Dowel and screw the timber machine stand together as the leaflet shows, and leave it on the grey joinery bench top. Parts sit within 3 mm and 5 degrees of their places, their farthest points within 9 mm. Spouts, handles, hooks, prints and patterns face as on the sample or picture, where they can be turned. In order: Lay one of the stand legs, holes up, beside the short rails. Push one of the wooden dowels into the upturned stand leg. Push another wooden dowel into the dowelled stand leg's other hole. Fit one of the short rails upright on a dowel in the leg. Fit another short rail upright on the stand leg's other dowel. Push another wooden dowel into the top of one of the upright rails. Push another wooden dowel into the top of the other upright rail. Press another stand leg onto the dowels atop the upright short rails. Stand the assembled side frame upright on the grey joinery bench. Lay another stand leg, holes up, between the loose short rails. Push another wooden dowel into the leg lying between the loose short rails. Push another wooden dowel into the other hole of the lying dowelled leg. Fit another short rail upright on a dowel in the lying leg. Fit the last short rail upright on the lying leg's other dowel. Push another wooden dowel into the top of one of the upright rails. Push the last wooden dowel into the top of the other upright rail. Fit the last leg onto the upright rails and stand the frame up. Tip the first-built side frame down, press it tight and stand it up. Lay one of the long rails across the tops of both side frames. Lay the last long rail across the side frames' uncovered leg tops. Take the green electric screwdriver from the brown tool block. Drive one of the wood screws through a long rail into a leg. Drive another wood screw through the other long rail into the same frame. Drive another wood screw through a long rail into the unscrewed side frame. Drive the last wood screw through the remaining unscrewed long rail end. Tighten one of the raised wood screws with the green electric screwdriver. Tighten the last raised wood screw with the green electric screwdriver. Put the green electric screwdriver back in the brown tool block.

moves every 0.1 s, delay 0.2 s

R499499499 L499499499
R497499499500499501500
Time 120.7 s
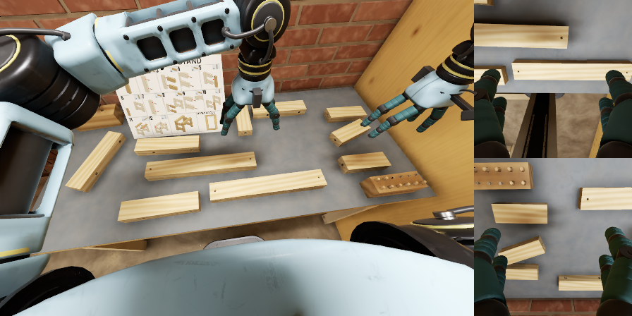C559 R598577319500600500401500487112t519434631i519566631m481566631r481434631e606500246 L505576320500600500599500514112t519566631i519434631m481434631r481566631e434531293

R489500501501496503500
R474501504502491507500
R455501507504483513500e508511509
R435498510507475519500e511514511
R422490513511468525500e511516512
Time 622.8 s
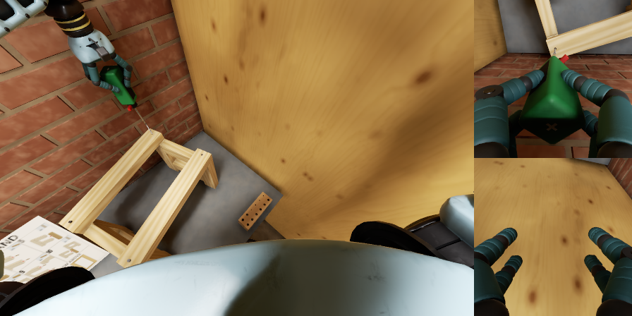C559 R500507329523590538415499553078t519453631i519547631m481547631r481453631e550484270 L410575357500600503432502427016t520515628i519483629m481483629r481517629e400527279

hold
hold
hold
hold
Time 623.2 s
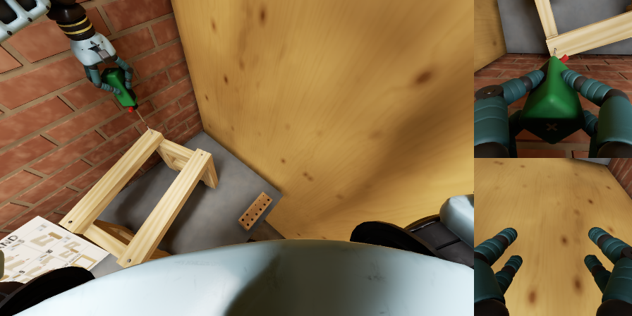C559 R500507329523590538415499553078t519453631i519547631m481547631r481453631e550484270 L410576357500600503432502427016t520515628i519483629m481483629r481517629e399528279

L502498499i501549454m501549450
hold
hold
hold
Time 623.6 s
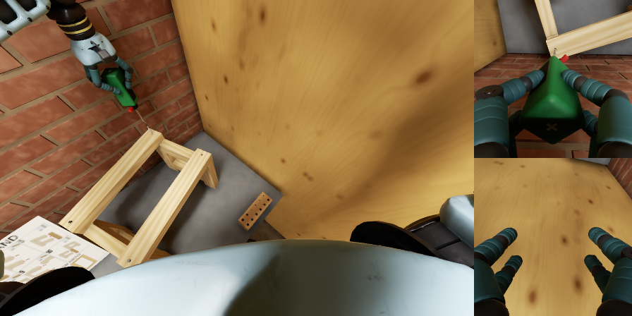C559 R500507329523590538415499553078t519453631i519547631m481547631r481453631e550484270 L410576357500600503432502427016t520515628i519483629m481483629r481517629e399528279

L502505497
L502512496
L501516497
L501513498
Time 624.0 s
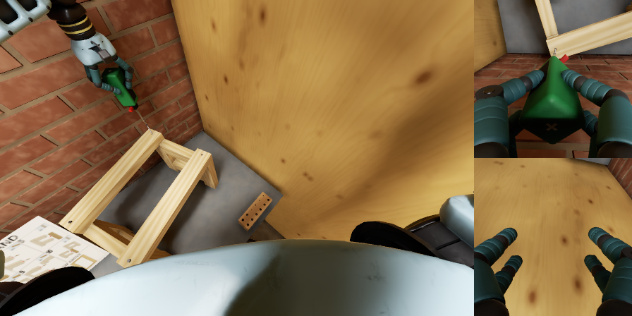C559 R500507329523590538415499553078t519453631i519547631m481547631r481453631e549484270 L410576357500600503432502427016t520515628i519483629m481483629r481517629e399528279

L503508497
L505502496
L505499494
L505497493
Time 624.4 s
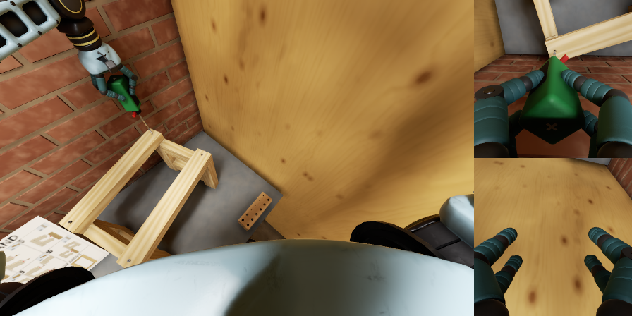C559 R500507329523590538415499553078t519453631i519547631m481547631r481453631e550484270 L410582356500600503432502427016t520515628i519483629m481483629r481517629e398530278

L505498497
L506498501
L504498500
L501498496
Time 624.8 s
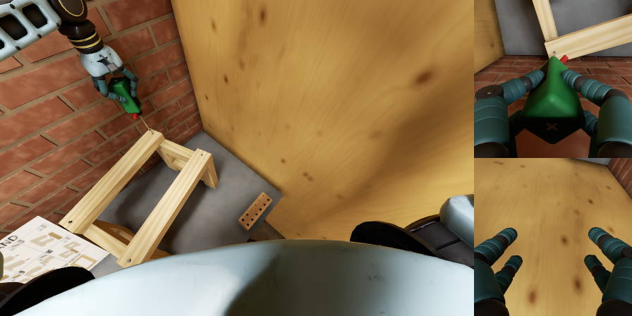C559 R500507329523590538415499553078t519453631i519547631m481547631r481453631e550484270 L411582355500600503432502427016t520515628i519483629m481483629r481517629e397530278

L500498496
L501498498500499499500
L501498500
L500498500
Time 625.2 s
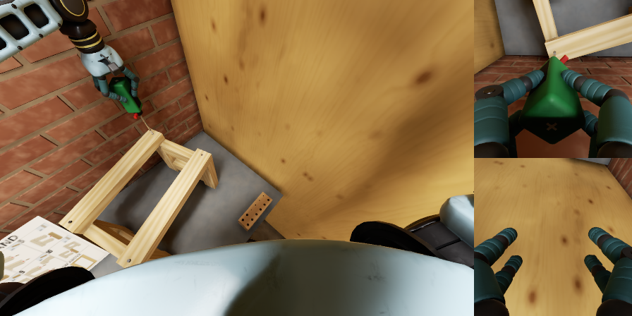C559 R500507329523590538415499553078t519453631i519547631m481547631r481453631e550484270 L411582355500600503432502427016t520515628i519483629m481483629r481517629e397530278

L500498500e505498503
hold
hold
hold
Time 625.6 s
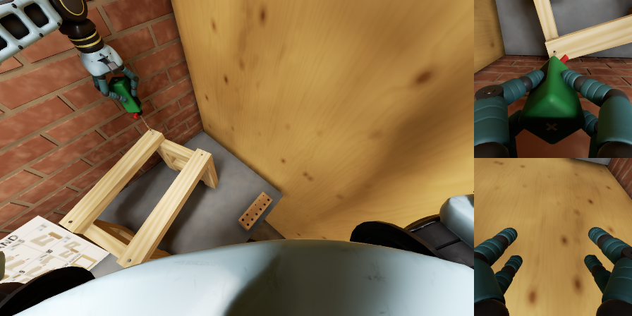C559 R500507329523590538415499553078t519453631i519547631m481547631r481453631e550484270 L411582356500600503433502426016t520515628i519483629m481483629r481517629e398530278

hold
hold
hold
hold
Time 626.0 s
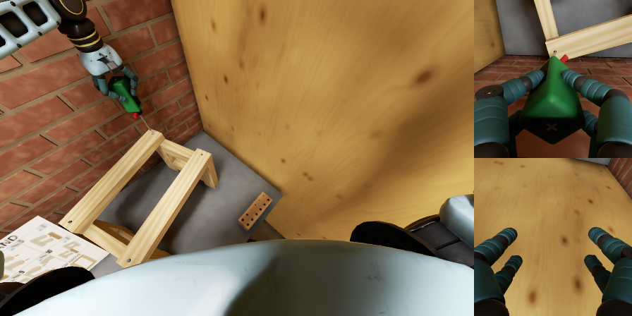C559 R500507329523590538415499553078t519453631i519547631m481547631r481453631e549484270 L411582356501600503433503426016t520515628i519483629m481483629r481517629e398530278

L502501498
L502504498
L502506498
L501506498
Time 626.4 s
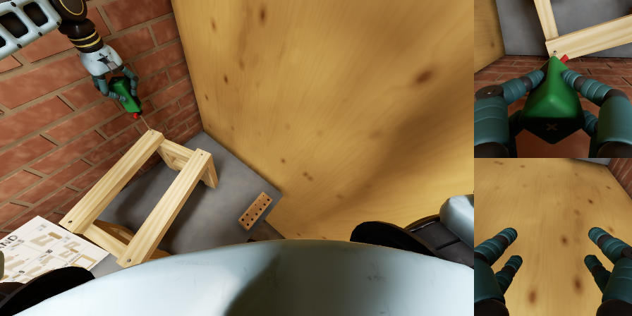C559 R500507329523590538415499553078t519453631i519547631m481547631r481453631e549484270 L411582356501600503433503426016t520515628i519483629m481483629r481517629e398530278

L501505498
L501505499
R501500500
hold
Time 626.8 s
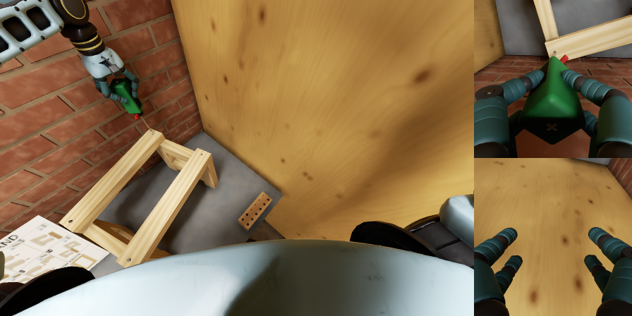C559 R500507329523590538415499553078t519453631i519547631m481547631r481453631e549485271 L410583356500600503433503426016t520515628i519483629m481483629r481517629e397531279

L500505500
L500505499500501500500
hold
hold
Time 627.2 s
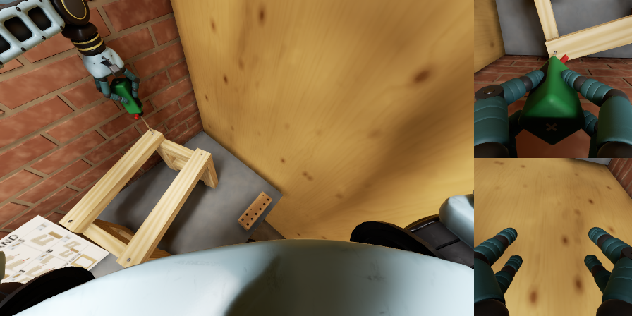C559 R500507329523590538415499553078t519453631i519547631m481547631r481453631e549485271 L410583357500600503433503426016t520515628i519483629m481483629r481517629e397531279

hold
hold
hold
hold
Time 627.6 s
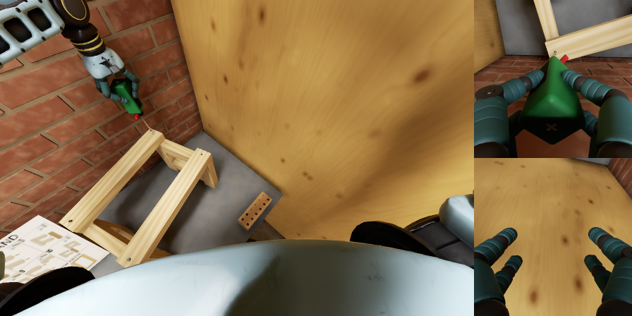C559 R500507329523590538415499553078t519453631i519547631m481547631r481453631e549485271 L410583357500600504433503426016t520515628i519483629m481483629r481517629e397531279

L501508499
L501511499
L501512499
L500512500i500549452m500549453r500451453
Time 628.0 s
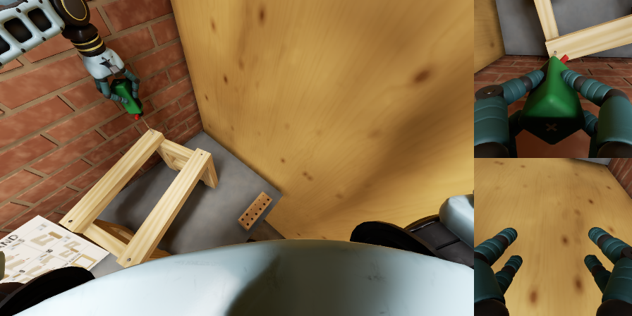C559 R500507329523590538415499553078t519453631i519547631m481547631r481453631e549485271 L411584357500600504433503426016t520515628i519483629m481483629r481517629e397531279

hold
L499512501
hold
L499512500
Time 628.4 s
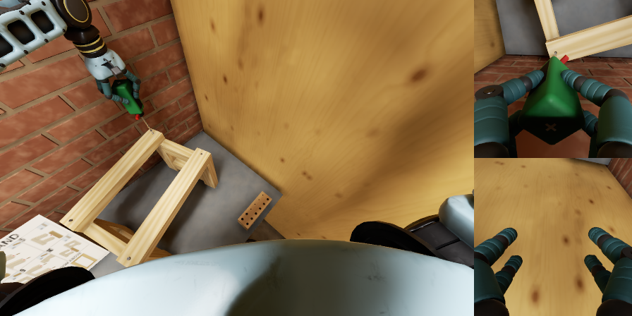C559 R500507330523590538415499553078t519453631i519547631m481547631r481453631e548485272 L410584357500600504433503426016t520515628i519483629m481483629r481517629e397531280

hold
L499512500
hold
hold
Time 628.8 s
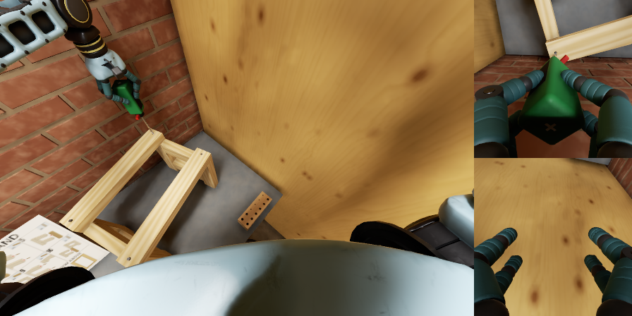C559 R500507330523590538415499553078t519453631i519547631m481547631r481453631e548485272 L411584357500600504433503426016t520515628i519483629m481483629r481517629e397531280

L499512500
hold
hold
L499511499
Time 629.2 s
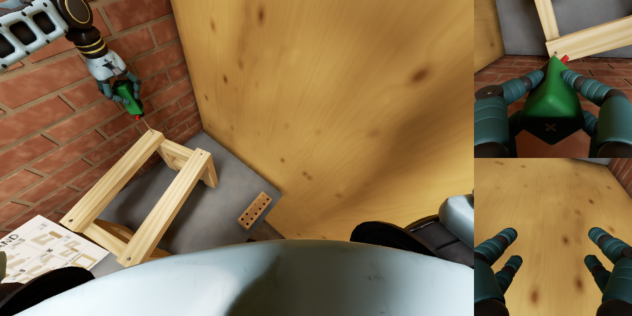C559 R500507330523590538415499553078t519453631i519547631m481547631r481453631e548485272 L411585357500600504433503426016t520515628i519483629m481483629r481517629e397531280

L499511499
L499511499
L499511500
L499511500
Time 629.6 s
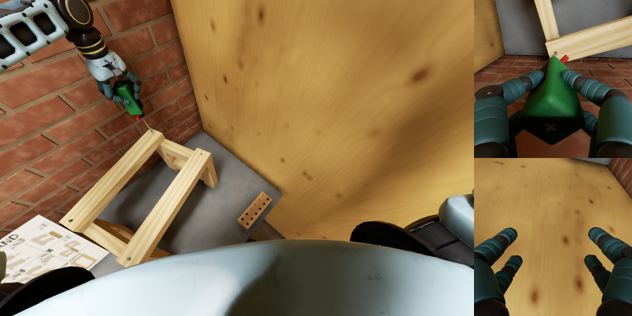C559 R500507330523590538415499553078t519453631i519547631m481547631r481453631e548485272 L411585357500600504433503426016t520515628i519483629m481483629r481517629e397532280

hold
L499511499
hold
L499511499
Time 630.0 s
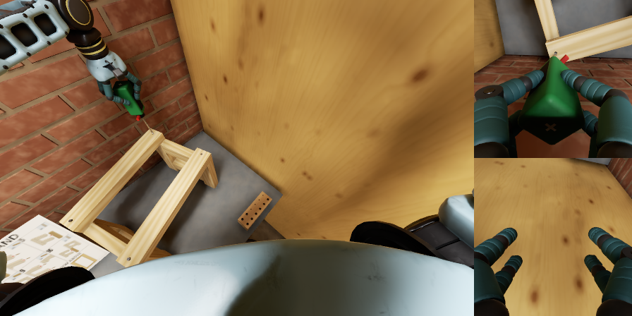C559 R500507330523590538415499553078t519453631i519547631m481547631r481453631e548485272 L410586357500600504433503426016t520515628i519483629m481483629r481517629e397532280

hold
hold
L499511500
hold
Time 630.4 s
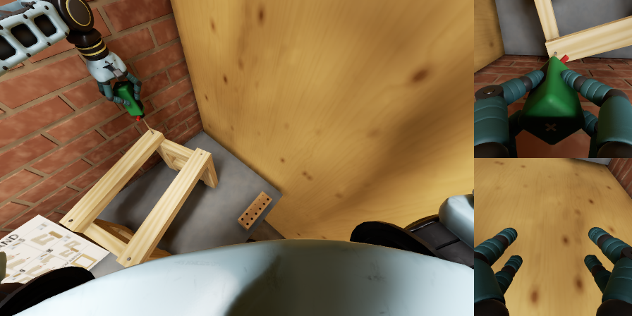C559 R500507330523590538415499553078t519453631i519547631m481547631r481453631e548485272 L410586357500600504433503426016t520515628i519483629m481483629r481517629e397532280

hold
L500511500
hold
L500511499
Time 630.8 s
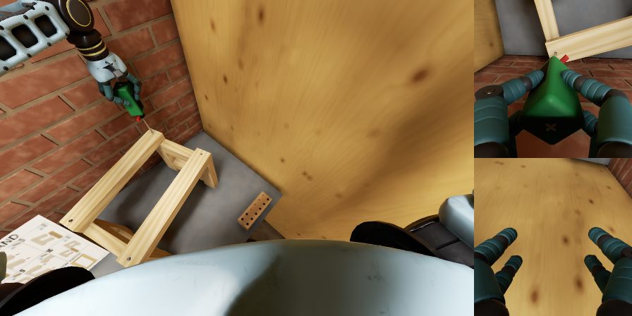C559 R500507330523590538415499553078t519453631i519547631m481547631r481453631e548485272 L410586357500600504433503426016t520515628i519483629m481483629r481517629e397532280

L499511499
hold
L499511500
hold
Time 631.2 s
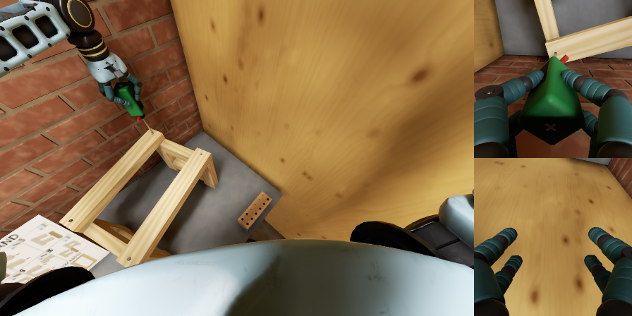C559 R500507330523590538415499553078t519453631i519547631m481547631r481453631e548485272 L410586357500600504433503425016t520515628i519483629m481483629r481517629e396532280

hold
hold
hold
hold
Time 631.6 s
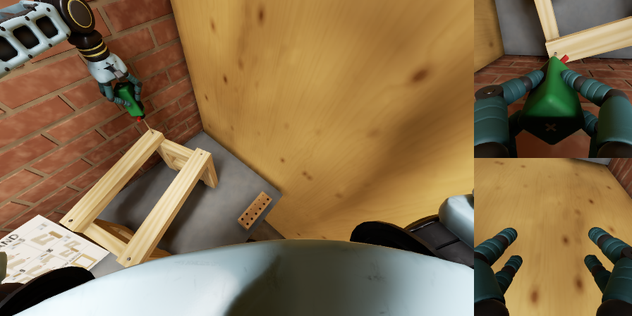C559 R500507330523590538415499553078t519453631i519547631m481547631r481453631e548485272 L410587357500600504433503425016t520515628i519483629m481483629r481517629e397532280

hold
hold
L500511499
L500512499
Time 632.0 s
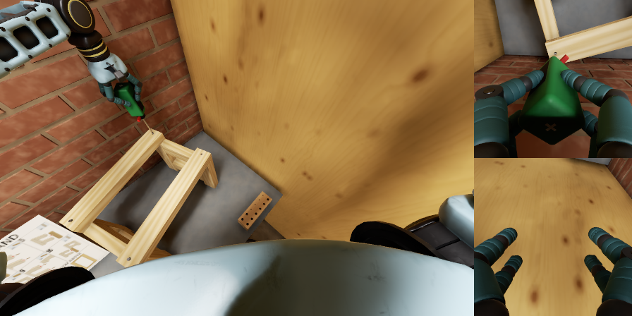C559 R500507330523590538415499553078t519453631i519547631m481547631r481453631e548485272 L410587357500600504433503425016t520515628i519483629m481483629r481517629e397532280

hold
L499512500
L499512500
hold
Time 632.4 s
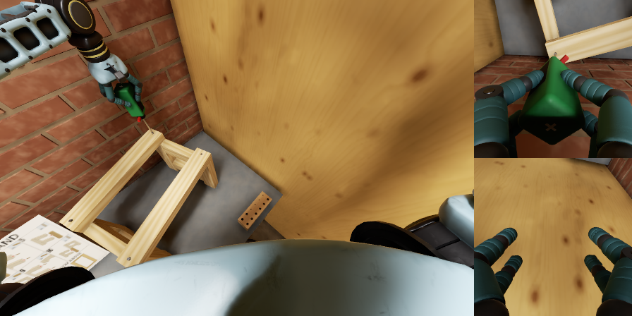C559 R500507330523590538415499553078t519453631i519547631m481547631r481453631e548485272 L410587357500600504434503425016t520515628i519483629m481483629r481517629e396532280

L499513500
hold
hold
hold
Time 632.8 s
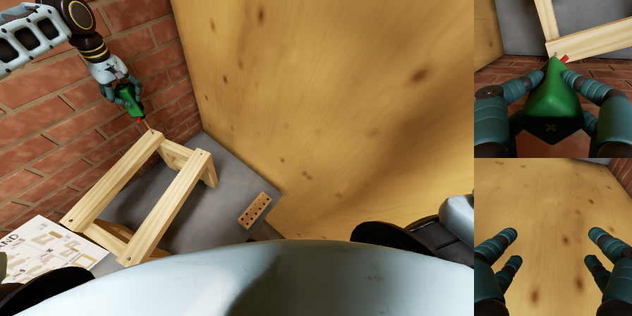C559 R500507330523590538415499553078t519453631i519547631m481547631r481453631e548485272 L410587357500600504434503425016t520515628i519483629m481483629r481517629e396533280

L499513500
hold
hold
L499513500
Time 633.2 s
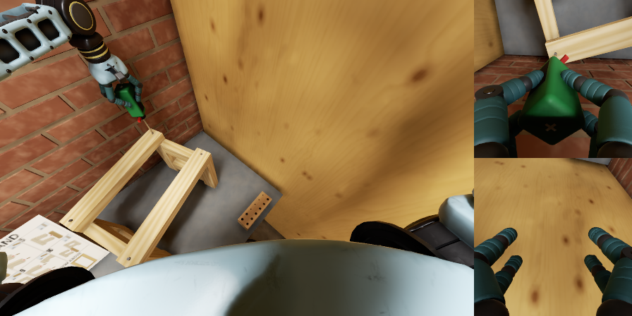C559 R500507330523590538415499553078t519453631i519547631m481547631r481453631e548485272 L410588357500600504434503425016t520515628i519483629m481483629r481517629e396533280

hold
L499513500
hold
L499513500
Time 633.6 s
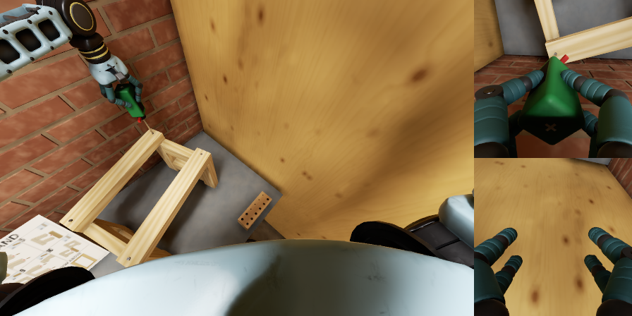C559 R500507330523590538415499553078t519453631i519547631m481547631r481453631e548485272 L410588357500600504434503425016t520515628i519483629m481483629r481517629e396533280

hold
L499513500
L500514500
hold
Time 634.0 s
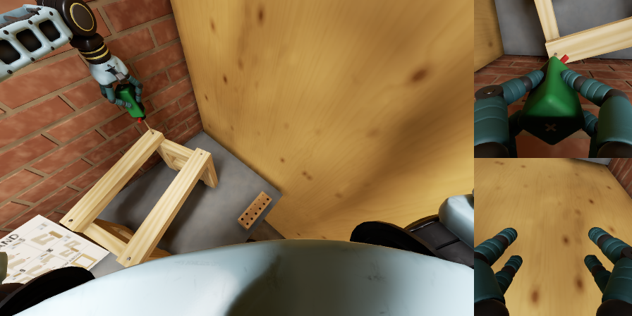C559 R500507330523590538415499553078t519453631i519547631m481547631r481453631e548485272 L410588357500600504434503425016t520515628i519483629m481483629r481517629e396533280

hold
L499514500
hold
hold
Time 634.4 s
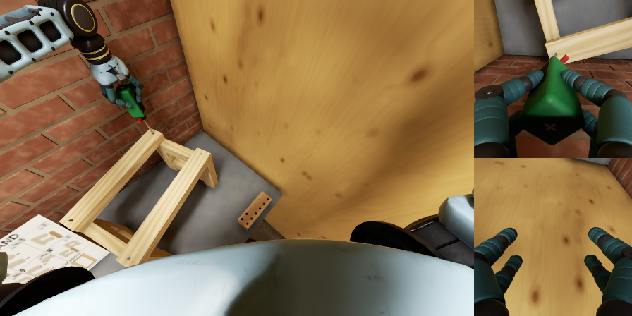C559 R500507330523590538415499553078t519453631i519547631m481547631r481453631e548485273 L410588358500600504434503425016t520515628i519483629m481483629r481517629e396533281

L499514500
hold
L499514500
hold
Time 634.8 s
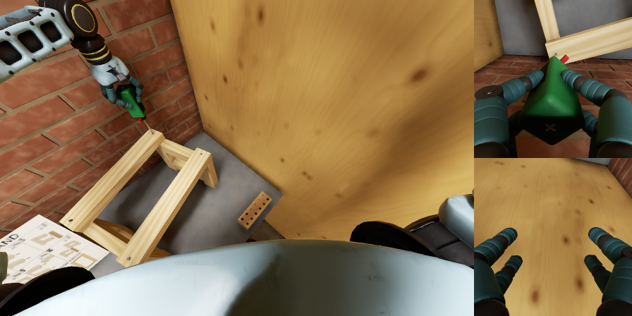C559 R500507330523590538415499553078t519453631i519547631m481547631r481453631e548485273 L410589358500600504434503425016t520515628i519483629m481483629r481517629e396533281

L499514500
L499515500
hold
hold
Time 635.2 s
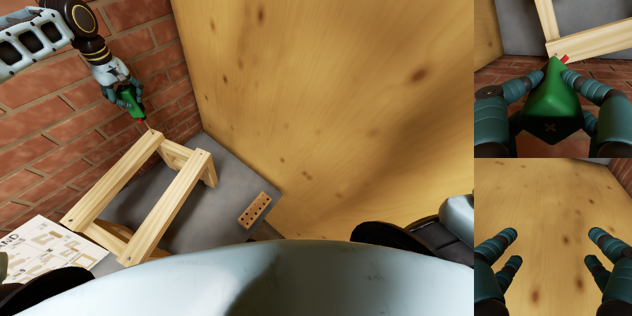C559 R500507330523590538415499553078t519453631i519547631m481547631r481453631e548485273 L410589358500600504434503425016t520515628i519483629m481483629r481517629e396533281

hold
hold
hold
hold
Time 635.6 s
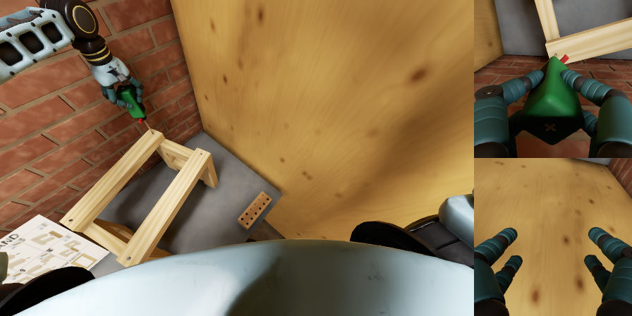C559 R500507330523590538415499553078t519453631i519547631m481547631r481453631e548485273 L410589358500600505434503425016t520515628i519483629m481483629r481517629e396533281

hold
hold
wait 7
L498504500
L498495500
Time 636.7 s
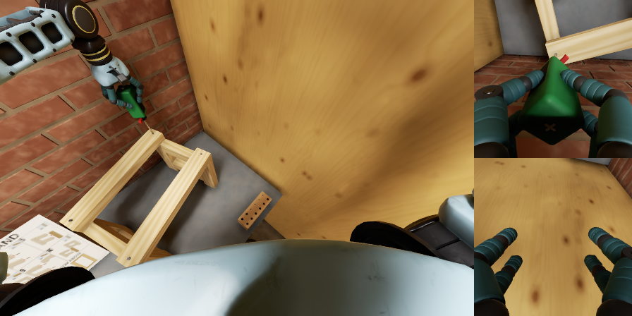C559 R500507330523590538415499553078t519453631i519547631m481547631r481453631e548485273 L410589358500600505434503425016t520515628i519483629m481483629r481517629e396533281

L499488500
L500484499
L502484496e502491500
hold
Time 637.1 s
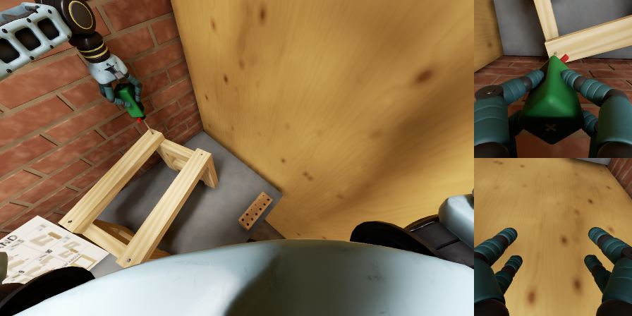C559 R500507329523590538415499553078t519453631i519547631m481547631r481453631e550484270 L411586356501600503433503426016t520515628i519483629m481483629r481517629e398532278

hold
hold
hold
hold
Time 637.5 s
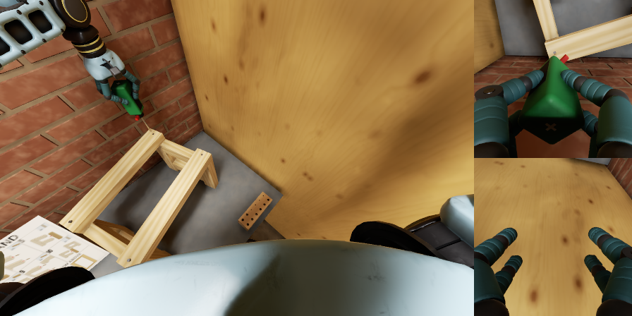C559 R500507329523590538415499553078t519453631i519547631m481547631r481453631e549484271 L411584356501600504432503426016t520515628i519483629m481483629r481517629e397531279

hold
L501499498
hold
L502499498
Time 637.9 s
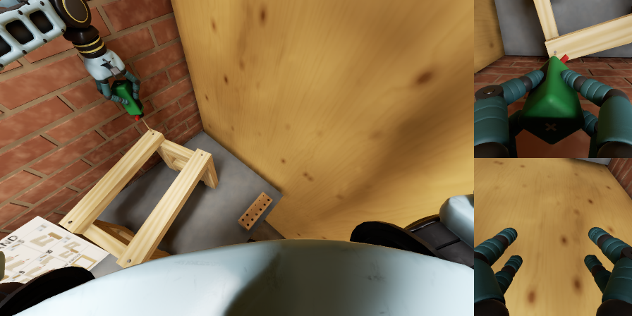C559 R500507329523590538415499553078t519453631i519547631m481547631r481453631e550484270 L411585356501600503432503426016t520515628i519483629m481483629r481517629e397531278

hold
hold
hold
hold
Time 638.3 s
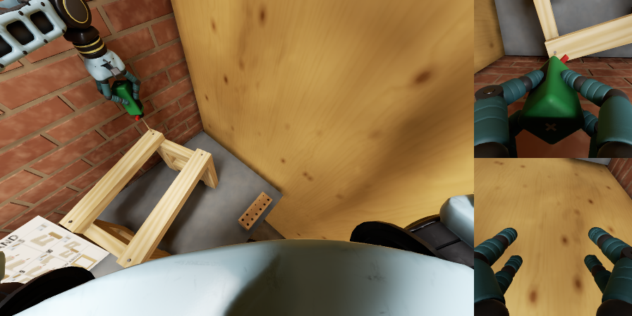C559 R500507329523590538415499553078t519453631i519547631m481547631r481453631e549484271 L411585356501600503432503426016t520515628i519483629m481483629r481517629e397531279

R509490495500497500500 L506491495
R518479492501493500500 L514484490
R528467488501487500500 L530478484
R534461486502484500500 L546478479
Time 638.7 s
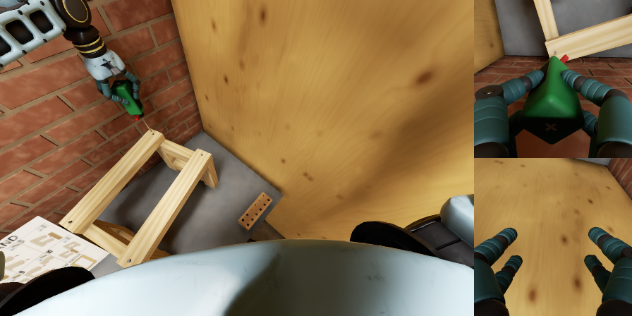C559 R502504328522589539414499550078t519453631i519547631m481547631r481453631e552484269 L412583355501600503432503426016t520515628i519483629m481483629r481517629e397530277

R532463487501485500500e521497490 L557477476499500500500e507486500
R526470490501489499500 L562477476e511484502
R515482494 L562477478e516484506
R506492497500497499500 L559478480499500500500e518485506
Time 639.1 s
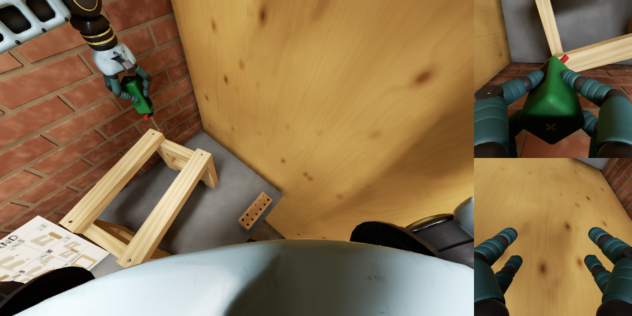C559 R511492325514589544406498534078t519453631i519547631m481547631r481453631e559482266 L429576349500600503432502426016t520515628i519483629m481483629r481517629e397525277

L550481482
L539485484
R501500498 L525490489
hold
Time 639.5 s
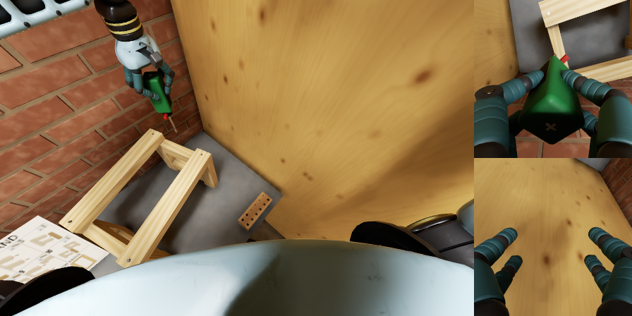C559 R513490324514589544405499532078t519453631i519547631m481547631r481453631e560482266 L445570343500600502432502426016t520515628i519483629m481483629r481517629e402521278

hold
hold
hold
hold
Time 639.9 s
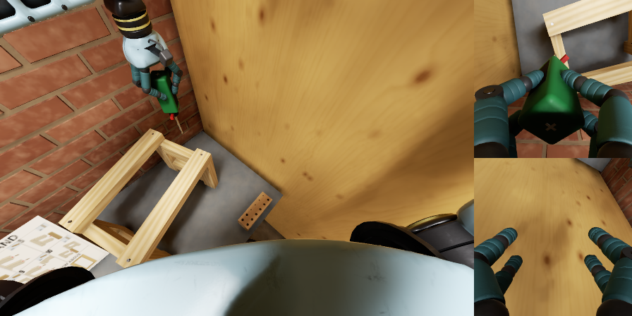C559 R513490324514589544405499532078t519453631i519547631m481547631r481453631e560482266 L450568341500600502432502426016t520515628i519483629m481483629r481517629e404520279

hold
R500500498
hold
hold
R500500498
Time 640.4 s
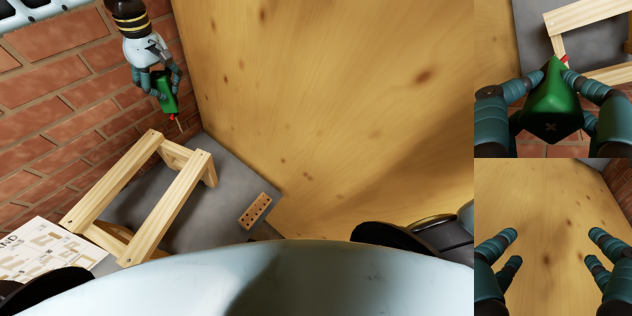C559 R513490324514589544405499532078t519453631i519547631m481547631r481453631e560482266 L450568341500600502432502426016t520515628i519483629m481483629r481517629e404520279

hold
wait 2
B497504500
B492510500
B485517500
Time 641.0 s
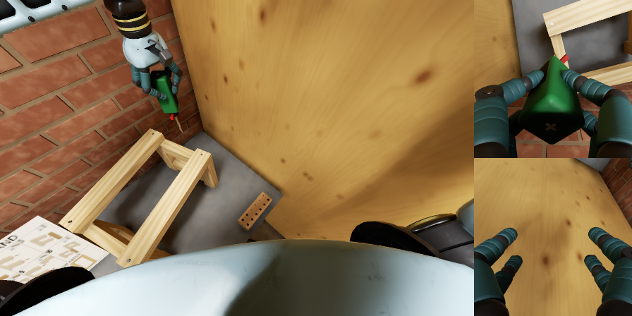C559 R512490324514589544405499532078t519453631i519547631m481547631r481453631e559482265 L450568341500600502432502426016t520515628i519483629m481483629r481517629e403520278

R496498493501500500500 B479524500
B473532499
B468538499
B463542500
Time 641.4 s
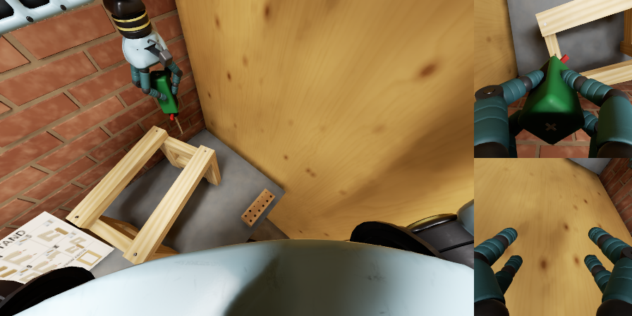C560 R512490323514589544405499532078t519453631i519547631m481547631r481453631e557482262 L449568340500600502432501426016t520515628i519483629m481483629r481517629e400519275

B460546500
B458550499
B456552499
B454553499
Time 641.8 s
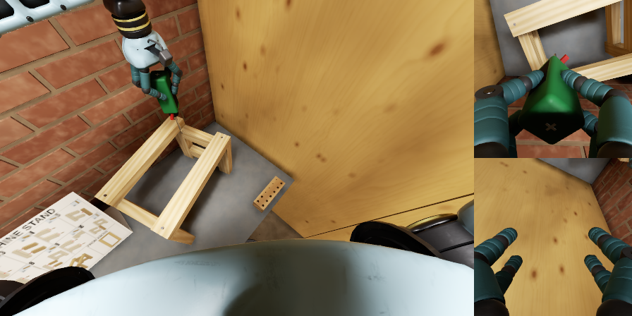C559 R513490324514589544405499532078t519453631i519547631m481547631r481453631e560482265 L450568341500600502432502426016t520515628i519483629m481483629r481517629e404520279

B453554500
B454554500
B455552500
B458549499
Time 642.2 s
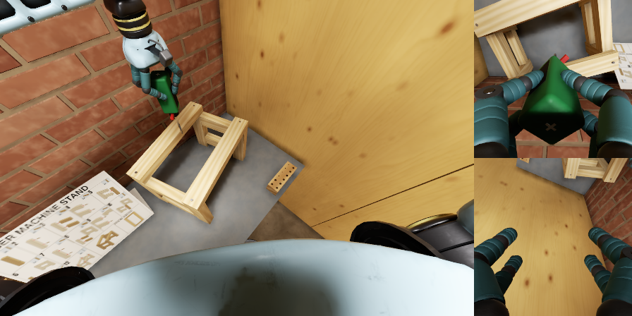C559 R513490324514589544405499532078t519453631i519547631m481547631r481453631e558482262 L450568341500600502432502426016t520515628i519483629m481483629r481517629e401520276

B461546499
B465541499
B469536500
B474530500
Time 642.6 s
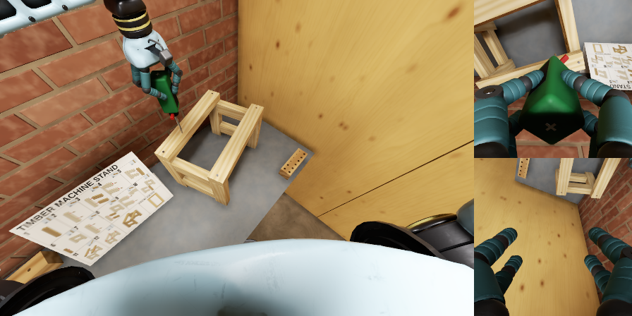C559 R513490325514589544405499532078t519453631i519547631m481547631r481453631e559482265 L450568342500600502432502426016t520515628i519483629m481483629r481517629e403520278

B480524500
B486516499
B492509500
hold
